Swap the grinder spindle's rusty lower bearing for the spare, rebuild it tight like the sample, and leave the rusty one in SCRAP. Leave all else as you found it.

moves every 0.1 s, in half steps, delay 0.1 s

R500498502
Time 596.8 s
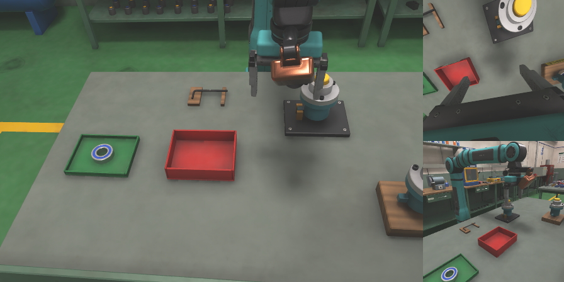C547 R528623396500600500599500484110

E493491
E478472
E463453
E460449
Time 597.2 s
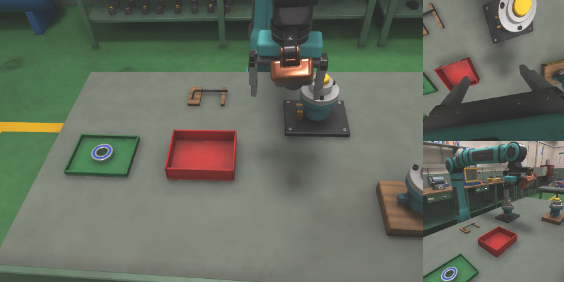C547 R528623396500600500599500484110

hold
hold
hold
hold
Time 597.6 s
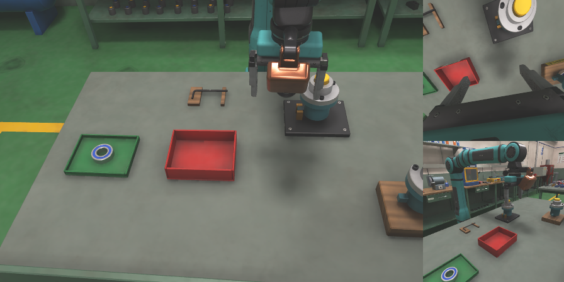C547 R528623396500600500599500484110

hold
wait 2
R515498516500508500490
R532498533500516500470
R557496559500530500500
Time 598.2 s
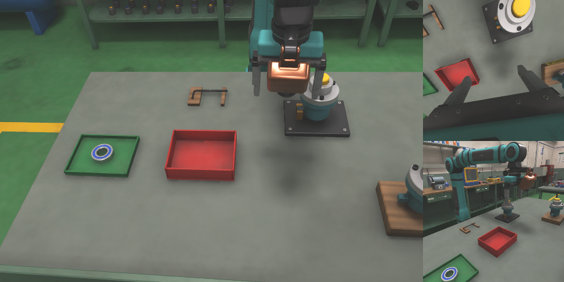C547 R529623397500600500598500482091

R575494577500540500478
R588496589500546500500
R590496591500548500488
R580500582500542500500
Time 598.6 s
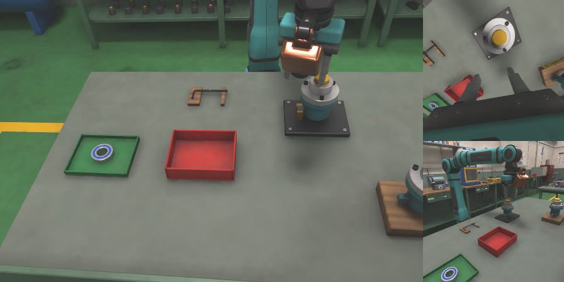C547 R541623409500600500592501460049

R563504567499534498500
R542510543499522498500
R525514525
R509510511
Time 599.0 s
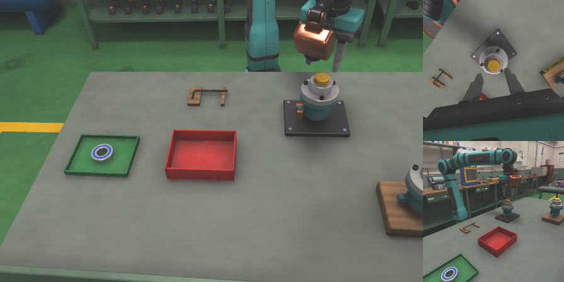C547 R551624419500600500582500443048

R503504505502502499500
hold
hold
hold
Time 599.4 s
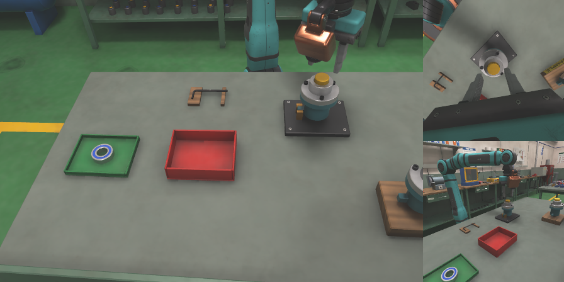C547 R552625420500600500582500442048

hold
hold
R500498503
R501496504
hold
hold
R500498503
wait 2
R500512503
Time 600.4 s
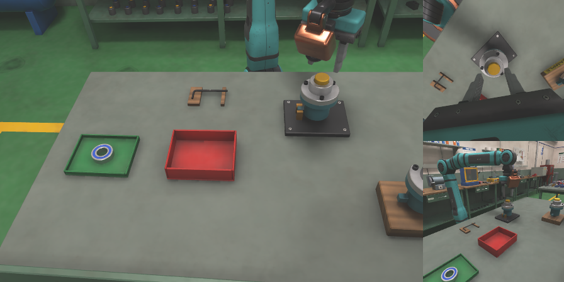C547 R552625420500600500582500442048

R498526501
R498538501
R500538500
R501532502
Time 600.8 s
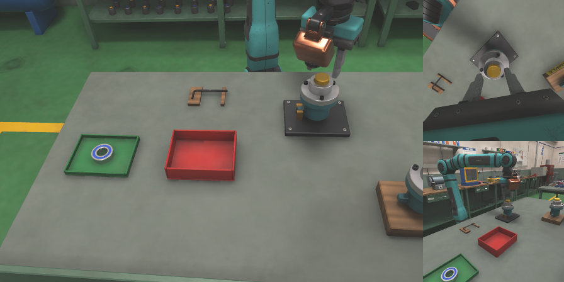C547 R552630420500600501582500442048

R501522502
R500512503
hold
hold
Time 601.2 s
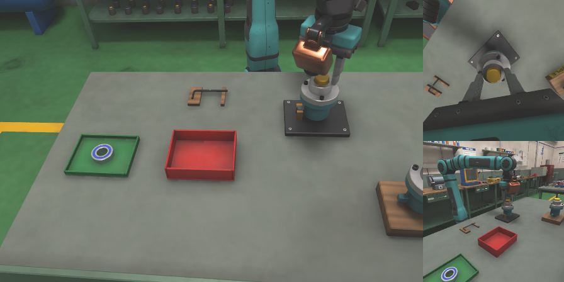C547 R552634420500600501582500442048

R500498503498500501460
R500498503498500501460
R500498503500500500463
R500498503
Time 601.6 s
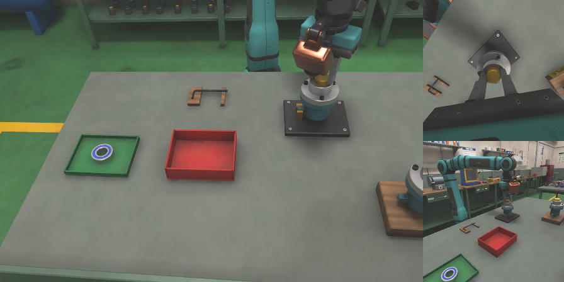C547 R552634420500600500582500442031

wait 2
R500476503
R495456503
R479442512500508500500
R458454524500516500500
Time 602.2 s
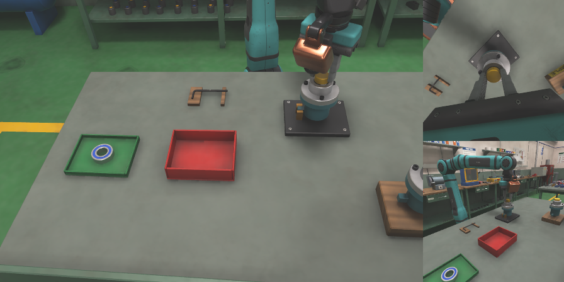C547 R552630420500600500582500442031

R432492539500526500500
R412530552500534500500
R402562558498536501500
R400578557499538501500
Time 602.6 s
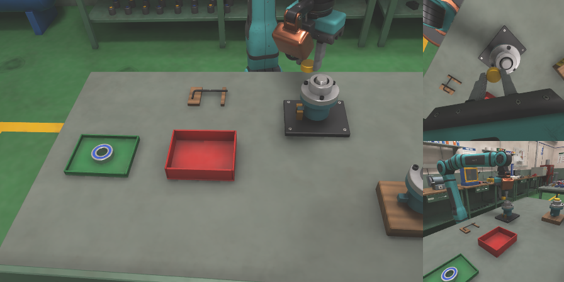C547 R543628426501600500574500432031

R403588554500536503500
R407592552500536503500
R411596552500534503500
R415596548499532502500
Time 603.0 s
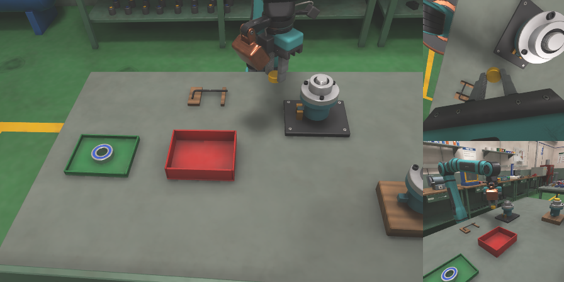C547 R526642434501600500557500418031

R432590540499526502500
R452582528501518503500
R474562516
R489542508
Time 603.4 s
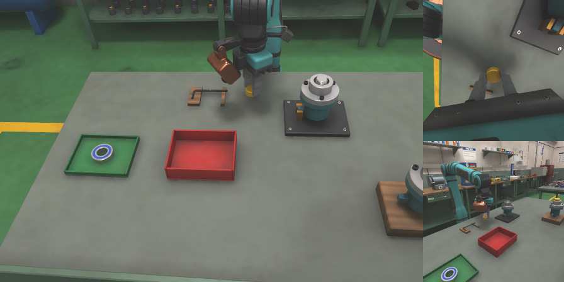C547 R513659442500600500543500410031

R496520503
hold
hold
hold
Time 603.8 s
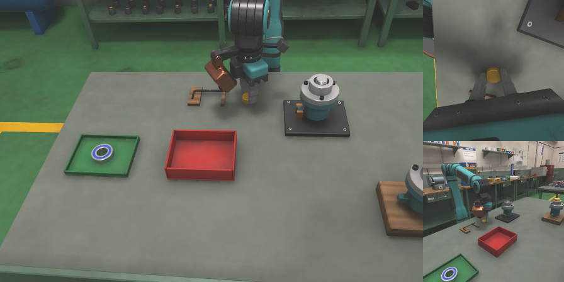C547 R513663442500600500542500409031

R501500503498500499515
hold
hold
R499498502500500500500
R499488502
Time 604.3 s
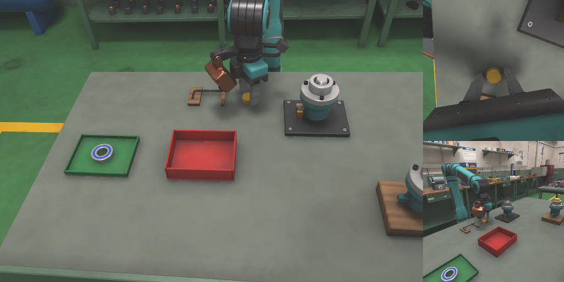C547 R513663442500600500542500409046

R499470502
R486450507500508500496
R463436514500522500500
R433436522500536500492
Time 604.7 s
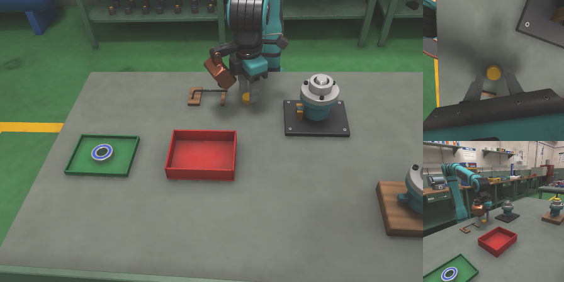C547 R512660442500600500541500409045

R410446530500548500500
R397456534500556500495
R393464535502558501500
R405480531502552502500
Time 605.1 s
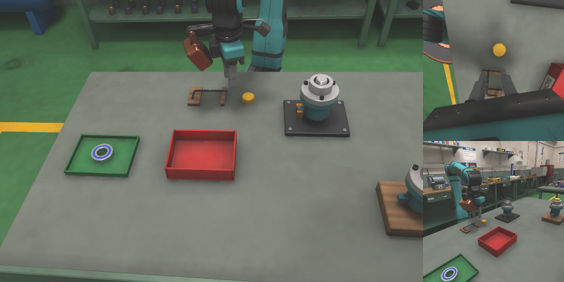C547 R499650446501600500518500402032

R428504523502538502500
R456520515500524502500
R478526509
R492518505
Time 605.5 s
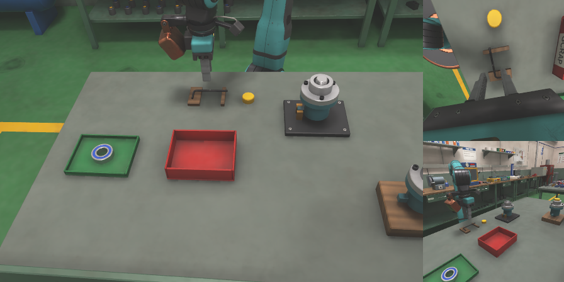C547 R486649450501600500493500400032

R498510502
hold
hold
hold
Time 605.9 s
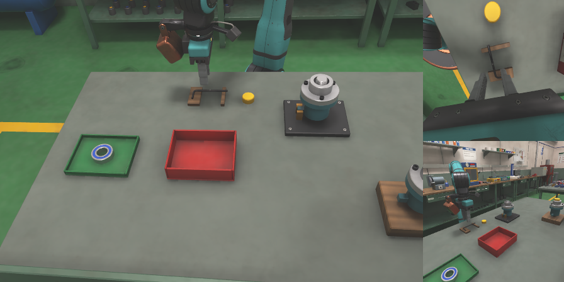C547 R484652450500600500491500400032

R500516502500500500497
R502536502
R502554502500500500497
R502556502
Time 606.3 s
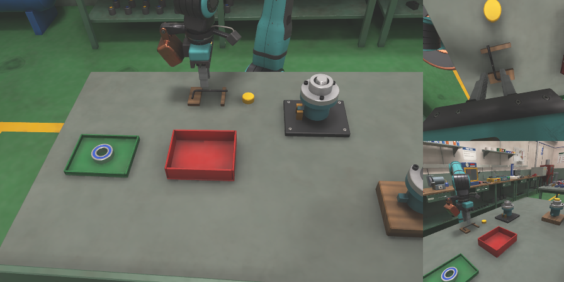C547 R485656450500600500491500400026

R500546504500502500497
R500532502
R500518502500500500497
hold
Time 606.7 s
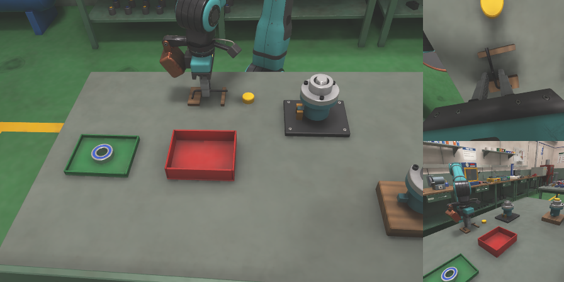C547 R485664451500600500490500400020

R500500502500500500497
hold
R502498502500500500497
hold
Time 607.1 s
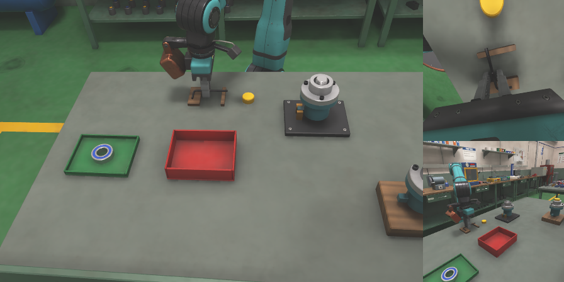C547 R485664450500600500491500400014

R500498502500500500497
hold
R500498502500500500497
hold
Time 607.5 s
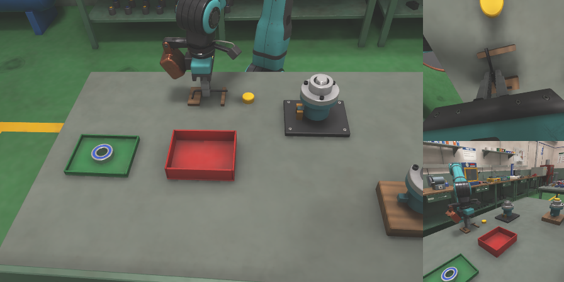C547 R485664450500600500491501400006

R500498502500500500497
hold
R500498502
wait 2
R500478504500500500507
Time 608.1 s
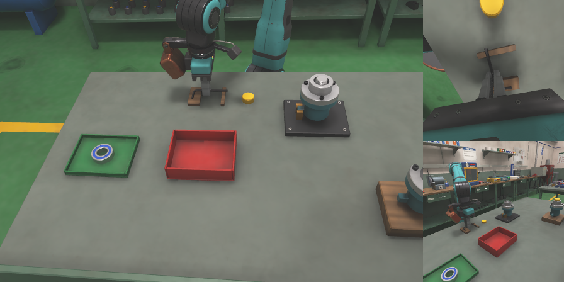C547 R485664450500600501491501400005

R503460506504500500500
R504456518516500500500
R505466528530500499500
R504480538542500496500
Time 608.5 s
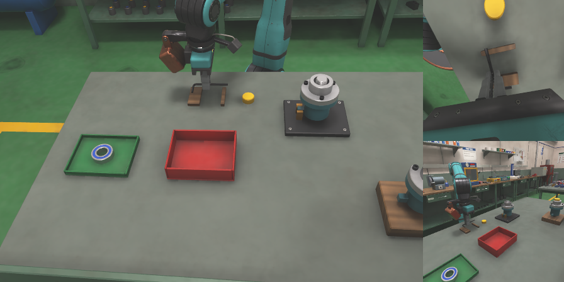C547 R485659453500600508491508401005

R504488540546500496500
R504494542548500495500
R506494544550500495500
R506494544550500495500
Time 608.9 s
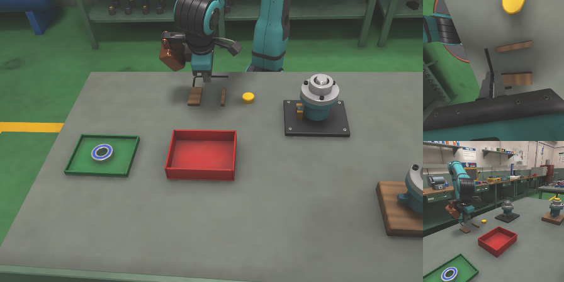C547 R486657459503594534491534406005

R506494540548500495500
R505504532546500496500
R502514522540500496500
R501520512530500497500
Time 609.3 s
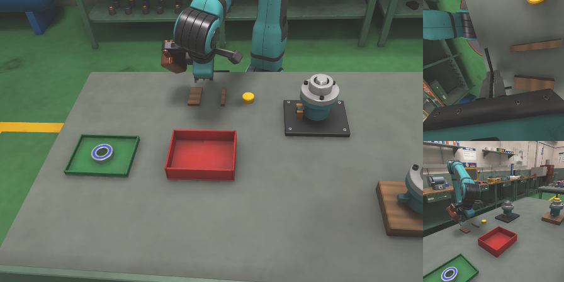C547 R487657464505583555492555417005

R500518504518500498500
R501510494502500500500
R501500486488500501500
R500492482474500503500
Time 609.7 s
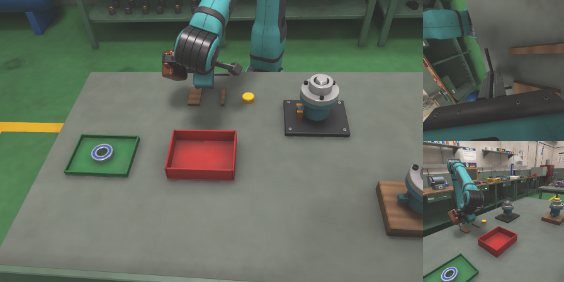C547 R487660464505578562492563422005

R498488482464500503500
R498488484456500504500
R498488484452500505500
R498490484452500505500
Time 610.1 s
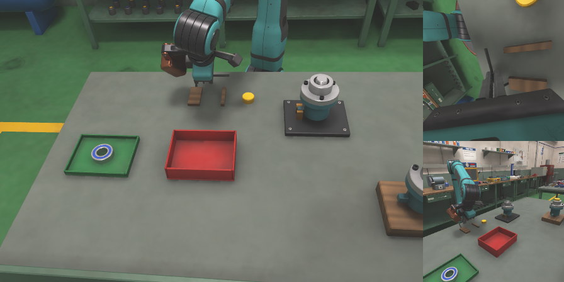C547 R486659461504590542491543410005

R498492482452500505500
R498492482454500504500
R500492484454500504500
R501494486462500504500
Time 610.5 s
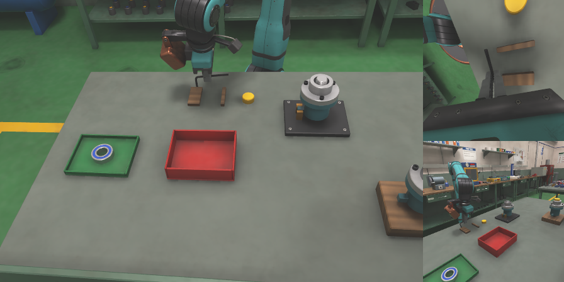C547 R486658458502598520491520403005

R499494490470500505500
R498498498479498510500
R497502506486498519500
R495508511493500531500
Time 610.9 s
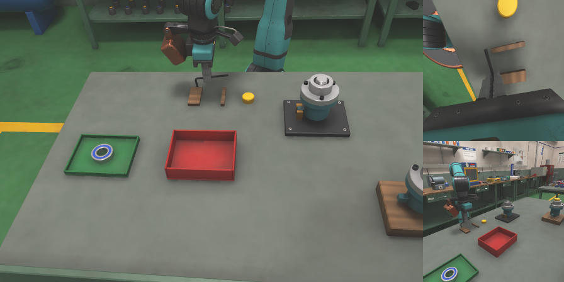C547 R486657457498600503491503400004

R493512509500500540500
R491514507502500544500
R490514503502500544500
R492514503501500534500
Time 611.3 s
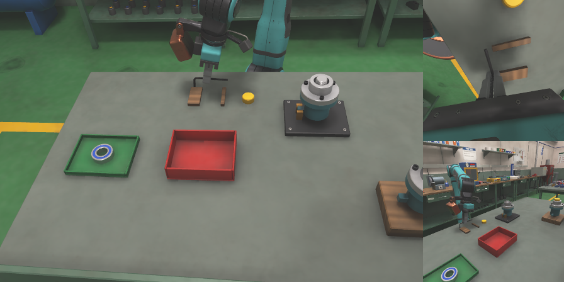C547 R484660458476597503491500400004

R496514500500500524500
hold
hold
hold
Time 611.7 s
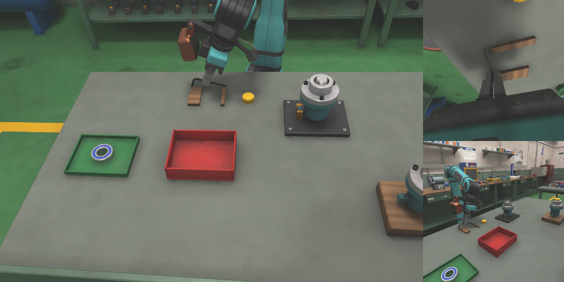C547 R484662458462593503491499400005

hold
R498500502502500500510
R498500502502500500508
hold
